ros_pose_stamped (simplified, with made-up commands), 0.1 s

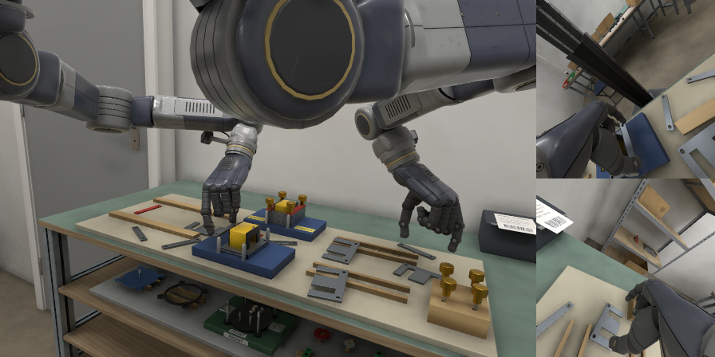R 511 -324 90, 0 0 -100, -25 -97 0, 46, tips 15 5 125, 15 89 126, 6 44 75, -10 40 66, -21 39 59. L 400 53 73, 0 -10 -99, 100 3 -1, 42, tips 15 -8 125, 15 -86 125, 6 -45 63, -10 -43 56, -22 -42 51. Base. Camera -157 -336 329, 86 45 -23, 47 -88 4
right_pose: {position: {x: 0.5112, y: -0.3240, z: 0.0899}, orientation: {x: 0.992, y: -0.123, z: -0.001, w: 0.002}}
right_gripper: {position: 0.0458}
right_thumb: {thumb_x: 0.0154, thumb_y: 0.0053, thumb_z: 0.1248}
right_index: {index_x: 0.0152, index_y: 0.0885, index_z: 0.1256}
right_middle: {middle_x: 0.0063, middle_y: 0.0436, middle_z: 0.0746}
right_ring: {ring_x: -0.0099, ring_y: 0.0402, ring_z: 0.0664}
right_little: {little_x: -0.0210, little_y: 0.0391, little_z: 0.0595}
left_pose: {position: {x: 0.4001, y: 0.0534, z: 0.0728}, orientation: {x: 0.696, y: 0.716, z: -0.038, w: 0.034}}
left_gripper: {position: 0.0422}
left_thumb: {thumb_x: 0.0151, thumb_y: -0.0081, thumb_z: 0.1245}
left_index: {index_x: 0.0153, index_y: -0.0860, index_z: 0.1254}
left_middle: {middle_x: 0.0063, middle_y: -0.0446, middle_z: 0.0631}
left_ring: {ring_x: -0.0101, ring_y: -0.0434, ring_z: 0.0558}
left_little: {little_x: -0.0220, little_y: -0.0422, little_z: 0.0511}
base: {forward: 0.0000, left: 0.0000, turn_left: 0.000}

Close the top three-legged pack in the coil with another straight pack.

right_pose: {position: {x: 0.5113, y: -0.3236, z: 0.0903}, orientation: {x: 0.992, y: -0.124, z: -0.001, w: 0.002}}
right_gripper: {position: 0.0459}
right_thumb: {thumb_x: 0.0156, thumb_y: 0.0052, thumb_z: 0.1248}
right_index: {index_x: 0.0154, index_y: 0.0887, index_z: 0.1256}
right_middle: {middle_x: 0.0063, middle_y: 0.0429, middle_z: 0.0740}
right_ring: {ring_x: -0.0098, ring_y: 0.0403, ring_z: 0.0657}
right_little: {little_x: -0.0214, little_y: 0.0393, little_z: 0.0591}
left_pose: {position: {x: 0.3985, y: 0.0530, z: 0.0666}, orientation: {x: 0.707, y: 0.705, z: -0.039, w: 0.038}}
left_gripper: {position: 0.0271}
left_thumb: {thumb_x: 0.0161, thumb_y: -0.0301, thumb_z: 0.1221}
left_index: {index_x: 0.0167, index_y: -0.0636, index_z: 0.1230}
left_middle: {middle_x: 0.0063, middle_y: -0.0441, middle_z: 0.0631}
left_ring: {ring_x: -0.0104, ring_y: -0.0428, ring_z: 0.0560}
left_little: {little_x: -0.0217, little_y: -0.0422, little_z: 0.0512}
base: {forward: 0.0000, left: 0.0002, turn_left: 0.000}
